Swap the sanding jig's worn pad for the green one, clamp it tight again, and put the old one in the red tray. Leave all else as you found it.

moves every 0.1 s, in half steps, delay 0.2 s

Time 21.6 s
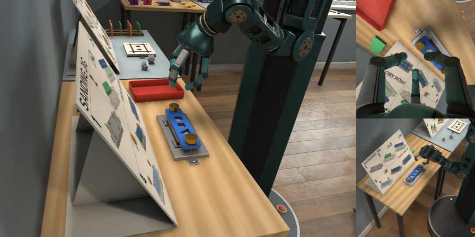C531 R508575427467594490551508414044t500470652i526515652m474515652e587549449

R500500503500502500500
R500500503
hold
hold
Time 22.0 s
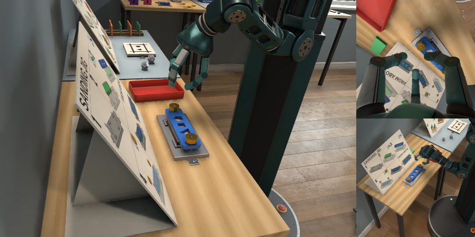C531 R507575427467594490550508414044t500470652i526515652m474515652e587549449

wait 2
R500502500e504490502
Re507480505
Re509472505
Re511468507
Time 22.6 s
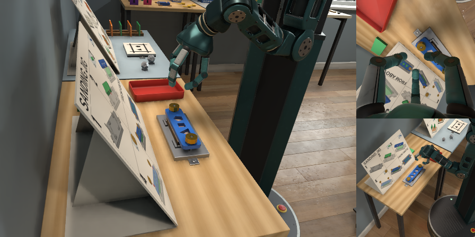C531 R507576428467594490550508414044t500470652i526515652m474515652e587549449

Re511464507
Re511460507
Re509458505
Re509460505
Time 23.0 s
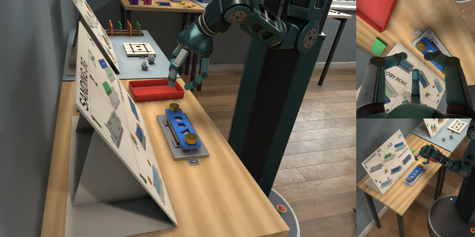C531 R507576428467594490550508414044t500470652i526515652m474515652e589542451

Re507464505
Re505468503
R500498500e504474502
Re501482502
